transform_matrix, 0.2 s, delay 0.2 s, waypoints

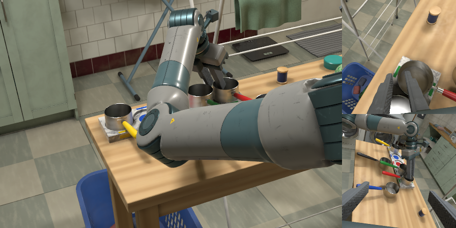R 548 -143 251, 45 74 -51, 89 -35 28, 128. L 790 92 49, 30 -43 -85, -82 -57 0, 26. Camera -361 642 737, 80 -29 -52, -37 -93 -6
right matrix: -0.033 0.894 0.447 0.548 0.580 -0.347 0.737 -0.143 0.814 0.284 -0.506 0.251; gripper: 0.128
left matrix: 0.492 -0.819 0.297 0.790 -0.698 -0.574 -0.427 0.092 0.520 0.003 -0.854 0.049; gripper: 0.026

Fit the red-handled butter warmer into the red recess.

right matrix: -0.033 0.894 0.447 0.548 0.581 -0.347 0.737 -0.143 0.814 0.284 -0.507 0.251
left matrix: 0.492 -0.818 0.298 0.790 -0.702 -0.575 -0.420 0.093 0.515 -0.003 -0.857 0.048; gripper: 0.000
